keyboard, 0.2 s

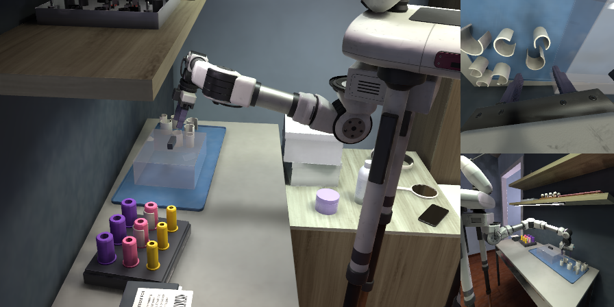R -166 677 1539, -28 96 -7, 24 0 -97, 60. Base. Camera 1555, 1 46 89, 100 -3 0

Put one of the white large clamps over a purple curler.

> f2
